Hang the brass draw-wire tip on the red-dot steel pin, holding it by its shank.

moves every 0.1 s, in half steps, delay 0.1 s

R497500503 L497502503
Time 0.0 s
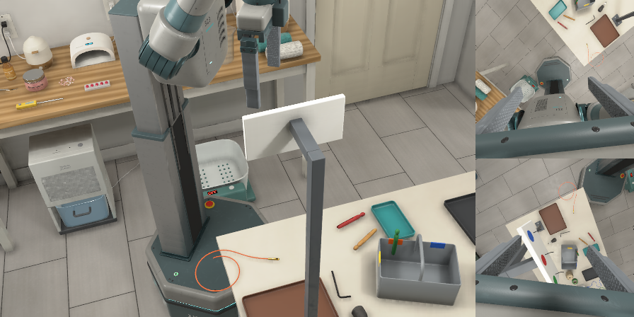C542 R501648465500600500531500595128e491599548 L517620585500600500469500405128e503588661

R498500506500498500500
R497498510502496501500
R499496518506492500500
R498494529510486501500
R499490541515480500500
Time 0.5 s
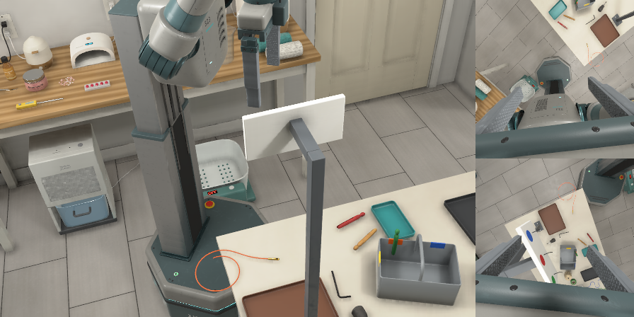C542 R501648466500600501529499596128e491599548 L517620585500600500469500405128e503588661

R499488554519472499500
R500486565523466498500e477486506
R500486573526462497500e473484507
R501488577526460495500e473484507
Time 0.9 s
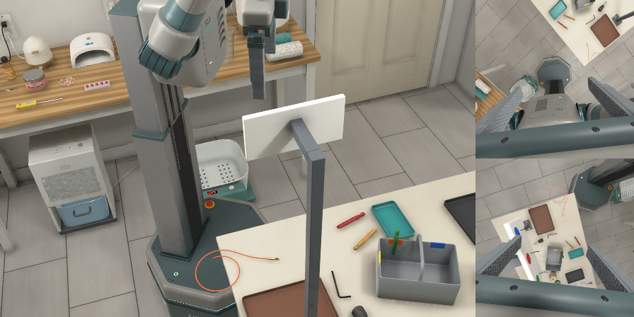C542 R501646473499599510516490598128e489597549 L517620585500600500469500405128e503588661

R502492580528458496500e474484509
R502500580527458493500e476486512 L498500501
R505508578527458491500e478486512
R505518576527458487500
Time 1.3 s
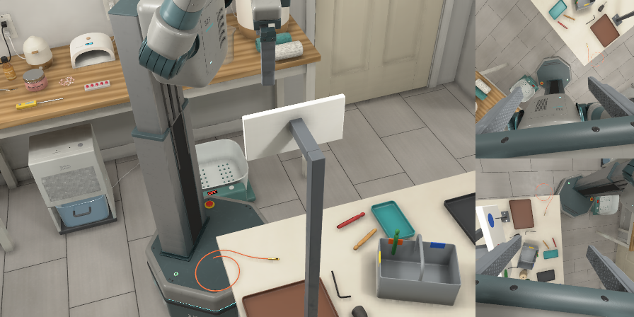C542 R502645485498597524493476597128e485595550 L517620585500600500469500405128e503588661

R506528574525458484500
R508540573524456482500
R509554571522458481500e482490518
R512568568520458481500e483490516
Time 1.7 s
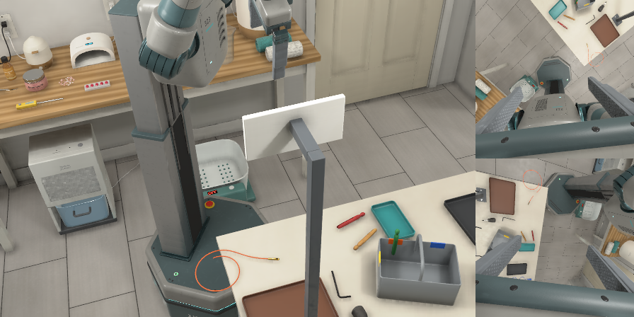C542 R504650498498592538465463586128e481592554 L517620585500600500469500405128e503588661

R513584564517458478500e502500521
R514600560513456477500e521508522
R515616556511456474500e529514521
R517628551507458475500e545522519
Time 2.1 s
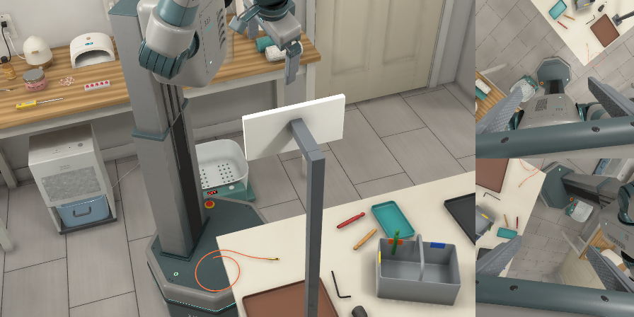C542 R507663508499589546441462571128e482593557 L517620585500600500469500405128e503588661

R515636544505460474500e551526512
R514642537501462475500e554528507
R512644532501464475500
R511646528498464477500
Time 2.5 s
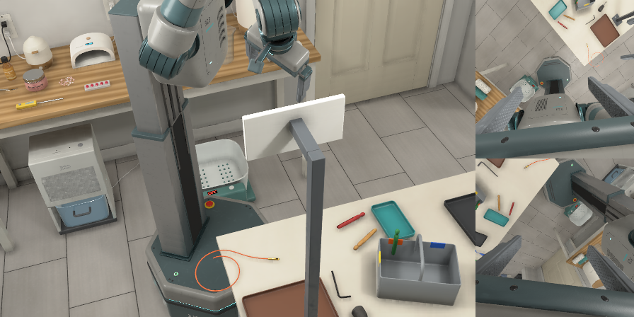C542 R510685515500587549422469555128e490597558 L517620585500600500469500405128e503588661

R510646524496466478500e533524472
R511648520494466477500e531526463
R510648517492466477500e531528457
R508648515490466478500e547540459
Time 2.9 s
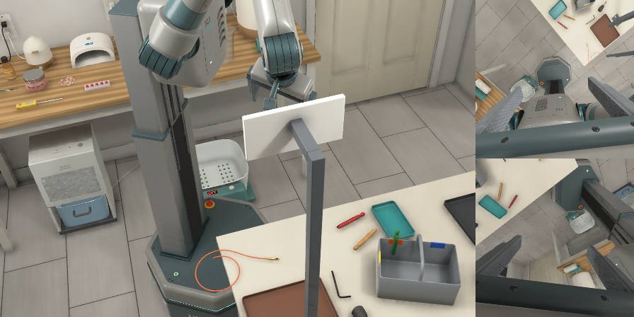C542 R512706518502587549411479541128e494600554 L517620585500600500469500405128e503588661

R507648512489466480496e562552464
R507650510487466480500e580570475
R506650508487464480487e597590488
R505650505487462480500e608608499
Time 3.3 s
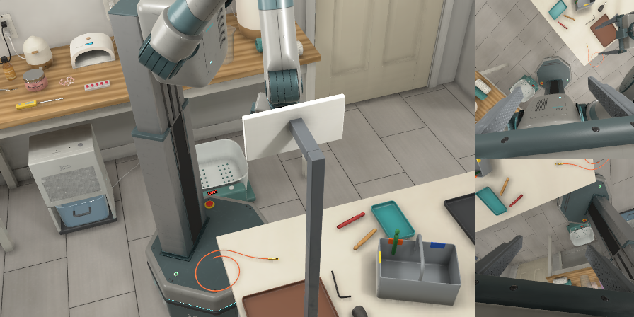C542 R513729520503589545403491523124e503607547 L517620585500600500469500405128e503588661

R501650502485460481486e613626511
R501650498483458481500e611638519
R497648497483458481486e595636510
R495644495482456482500e577624501
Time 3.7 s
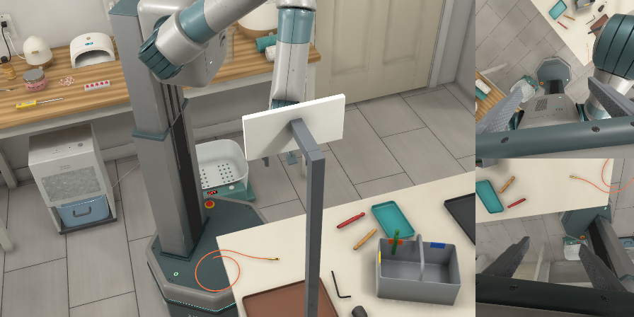C542 R515756520504592538400504499084e525632548 L517620585500600500469500405128e503588661

R493636494482454482486e565624504
R491628493482454484500e553614503
R488620492483452485487
R486610490483452487500
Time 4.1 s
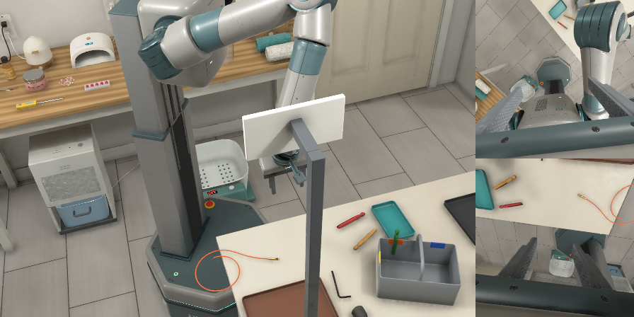C542 R514778519503595530404512474056e534650548 L517620585500600500469500405128e503588661

R484602489483452487488
R482592489482452489500
R481584486482452489496
R481576486484452491500
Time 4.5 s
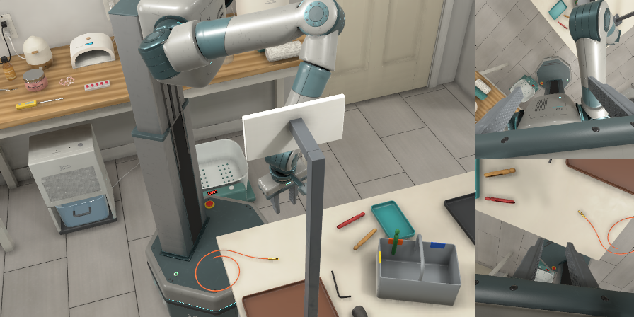C542 R512794517503597523416514448040e538664547 L517620585500600500469500405128e503588661

R479570486486452492500
R477562485486452492500e515572515
R475556485485450494500e512570518
R476550483485450494500
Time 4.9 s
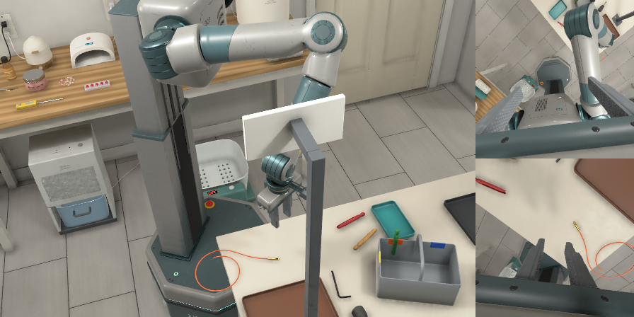C542 R509805515502599516433513427040e541676549 L517620585500600500469500405128e503588661

R474544482487450496500
R472540482487450496500
R472536480487450496500
R472532480488452499500e503566528
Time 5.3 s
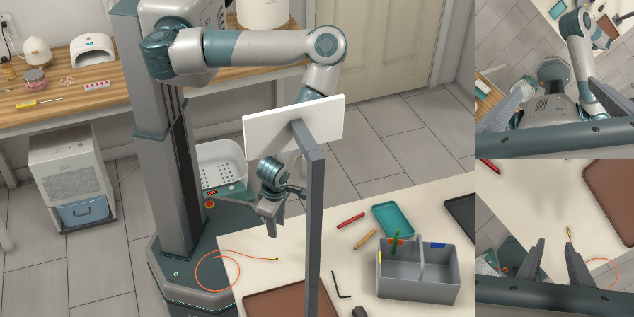C542 R505812512501600509456508411040e542687553 L517620585500600500469500405128e503588661

R474528480488454499500e501558525
R476524483490460499500e500550521
R480520484490466499500e499544518
R485514487494474500500
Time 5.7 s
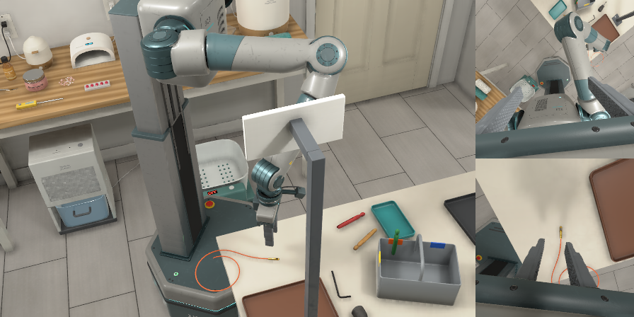C542 R501816509500600503477503403040e542694556 L517620585500600500469500405128e503588661

R488510492496482501500
R493506496496488499500
R494504498498494499500
hold
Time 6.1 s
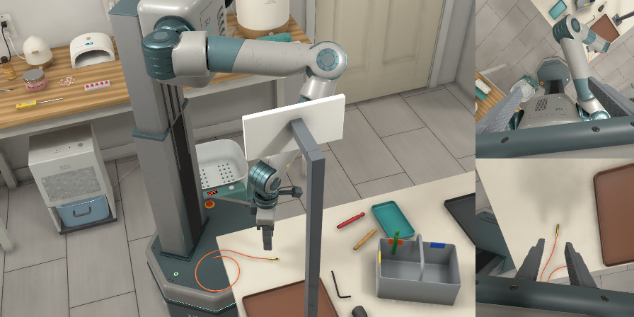C542 R499818507500600500489500401040e542698558 L517620585500600500469500405128e503588661

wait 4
R498502501
hold
hold
hold
R499506502
R500510500500500500497
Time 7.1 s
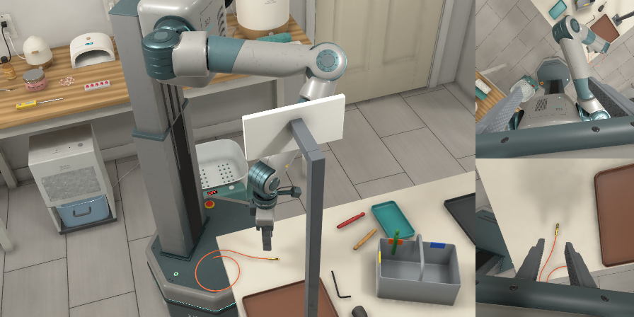C542 R499818507500600500490500400040e542699558 L517620585500600500469500405128e503588661

R501522498
R501534496500500500495
R501550496e494540492
R501560498500498500497e492548492
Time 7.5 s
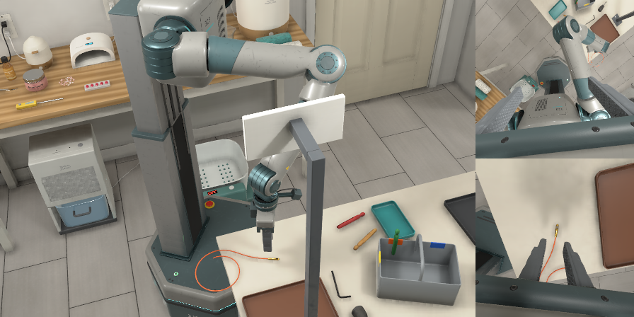C542 R499821507500600500490500400033e542701558 L517620585500600500469500405128e503588661

R501566498e491550493
R500564500e491550495
R500554500e491542495
R500544500e493534496
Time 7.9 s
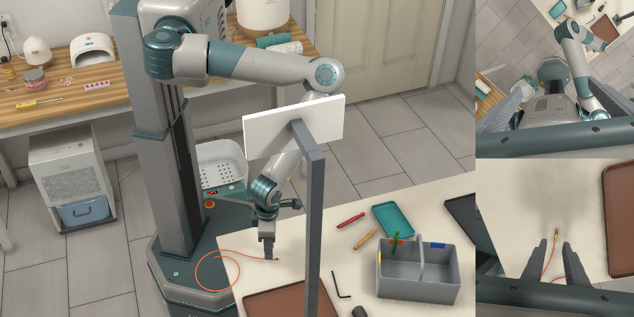C542 R499831506500600500491500400030e541709556 L517620585500600500469500405128e503588661

R498530499e495522496
R498520501498500499497
R498512501
hold
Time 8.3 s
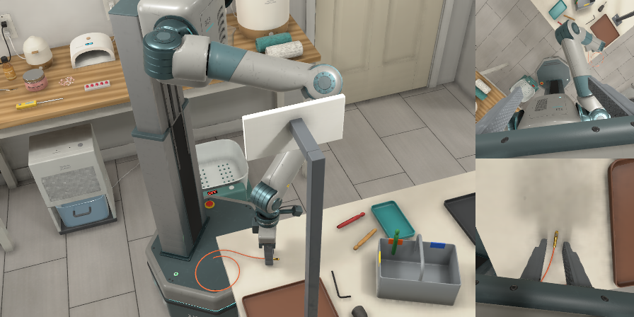C542 R499836506500600500491500400027e539713556 L517620585500600500469500405128e503588661

hold
hold
R500502500500500500472
hold
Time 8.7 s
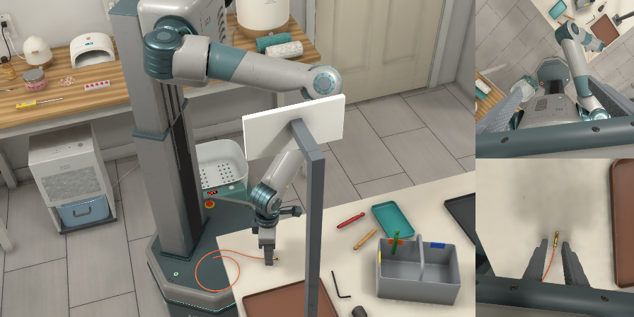C542 R499837506500600500491500400013e539714556 L517620585500600500469500405128e503588661

hold
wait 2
R498496501
R498488501
R499474502
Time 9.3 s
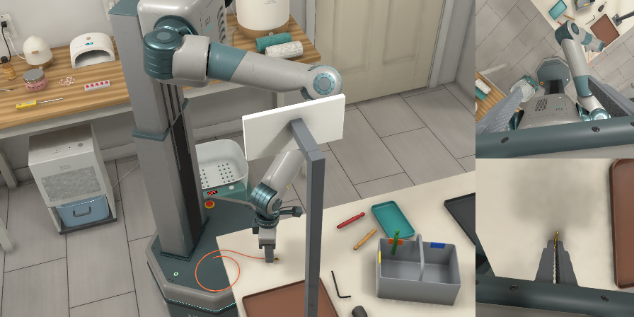C542 R499837506500600500491500400005e539714556 L517620585500600500469500405128e503588661

R499460502
R499446502e510454503
R498434501e511442499
R498434501
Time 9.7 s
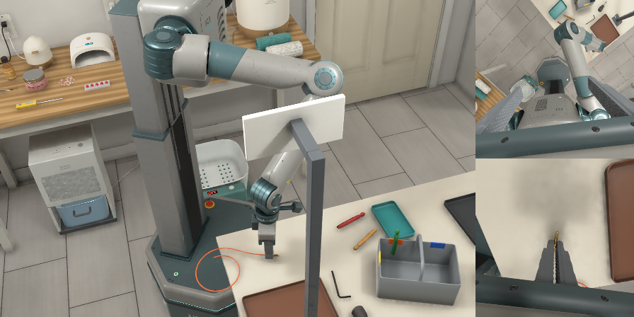C542 R499832507500600500491500400005e540710557 L517620585500600500469500405128e503588661

R498440501
R499456502
R499470502
hold
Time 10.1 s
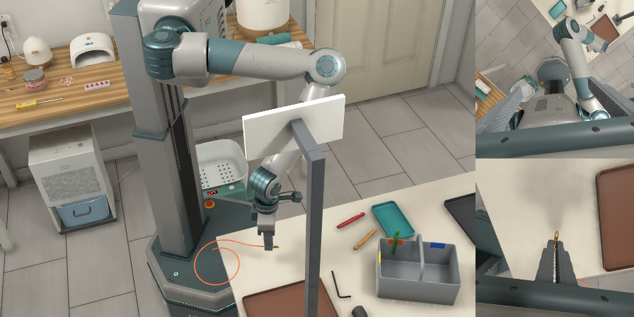C542 R499821507500600500491500400005e542701558 L517620585500600500469500405128e503588661

hold
R498498499
hold
hold
R498494501
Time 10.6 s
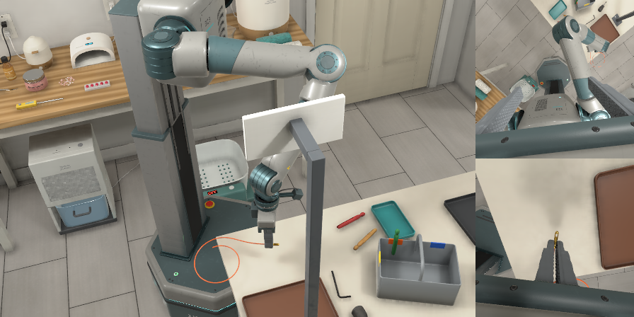C542 R499820506500600500491500400005e542700558 L517620585500600500469500405128e503588661

R498484501
R496468499501502498500
R491452495501504496500e502458484
R479434488504506493500e499448458
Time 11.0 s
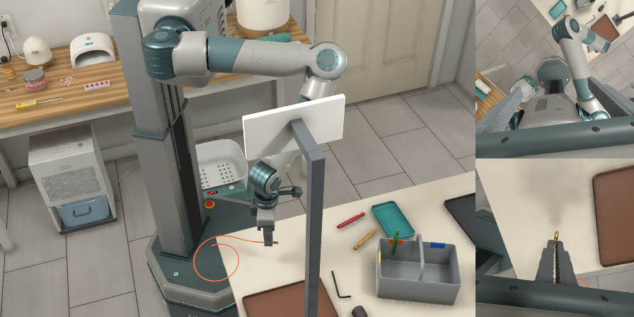C542 R499816506500600500490500400005e542697558 L517620585500600500469500405128e503588661

R463422477507508490500e496444432
R444416463509506484500e489450393
R428414453512504479500e473458359
R419416448513504475500e464488347
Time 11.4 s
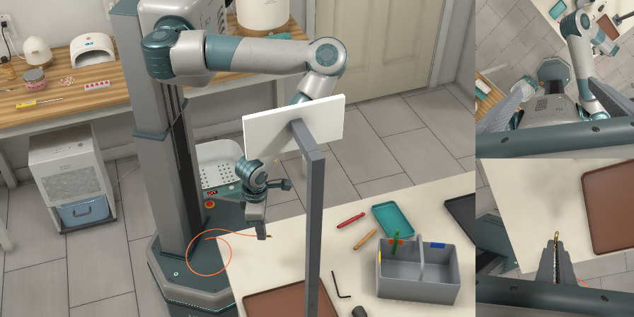C542 R492803501508600504487505401005e541689544 L517620585500600500469500405128e503588661

R413416446516504473500e449490336
R413412446516506471500e434480328
R415408449516508471500
R418402452514514473500
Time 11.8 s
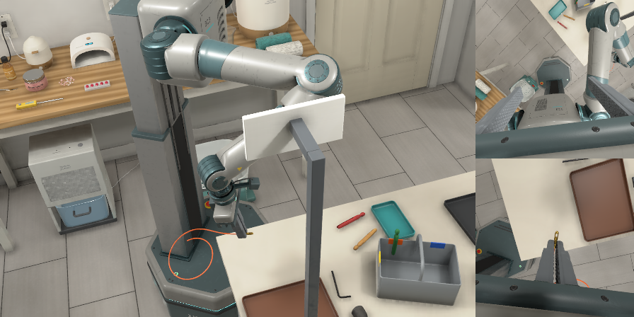C542 R480790494521597510486514402005e534688524 L517620585500600500469500405128e503588661

R423396457513518475500
R425390462513522477500e393408370
R429386465512524479500e390400388
R430384470511528482500e396402410
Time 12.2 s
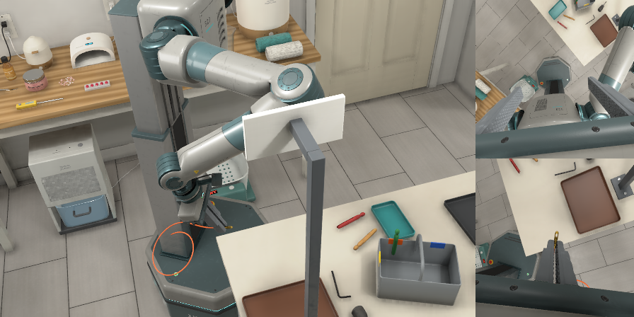C542 R466771486538591514478524405005e514673495 L517620585500600500469500405128e503588661

R433382473510532486500
R438378478507536490500
R443378482506540493500
R452382486501540498500e457418498
